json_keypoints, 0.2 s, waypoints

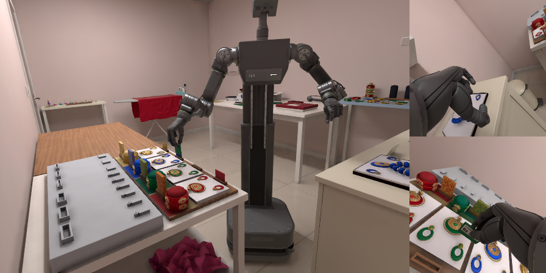R 529 -416 89, 16 6 -98, 64 -77 6, 0, tips 13 33 104, 20 45 105, 5 44 105, -9 36 47, -18 35 42. L 454 231 153, 37 -6 -93, -91 16 -37, 32, tips 13 -9 91, 13 -70 92, 6 -37 62, -8 -34 55, -18 -33 49. Base. Camera 1448 -191 378, -96 -11 -27, -10 99 -5
{"right": {"points": [509.3, -423.5, 206.9, 522.4, -408.1, 88.2, 535.2, -423.4, 89.3], "thumb": [13.1, 32.8, 104.2], "index": [20.2, 44.6, 105.0], "middle": [5.3, 43.9, 105.1], "ring": [-8.6, 36.2, 46.8], "little": [-18.5, 34.8, 42.5]}, "left": {"points": [410.0, 238.2, 264.2, 430.4, 235.0, 143.3, 477.6, 226.7, 162.4], "thumb": [13.1, -9.0, 90.9], "index": [13.1, -69.8, 91.7], "middle": [5.6, -36.6, 62.5], "ring": [-8.1, -33.6, 55.4], "little": [-18.2, -32.9, 49.5]}, "base": [0.0, 0.0, 0.000]}

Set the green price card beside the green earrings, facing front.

{"right": {"points": [502.6, -369.5, 190.3, 515.4, -353.3, 71.6, 528.2, -368.7, 72.6], "thumb": [14.1, 43.2, 100.7], "index": [18.7, 39.3, 102.9], "middle": [4.7, 37.7, 102.0], "ring": [-8.9, 35.6, 46.6], "little": [-18.2, 34.8, 42.4]}, "left": {"points": [410.2, 238.4, 264.2, 430.6, 235.3, 143.3, 477.5, 227.0, 162.3], "thumb": [13.0, -9.1, 91.4], "index": [13.1, -69.9, 91.7], "middle": [5.6, -36.6, 62.6], "ring": [-8.2, -34.1, 55.0], "little": [-18.1, -32.9, 49.5]}, "base": [0.1, -0.1, 0.000]}
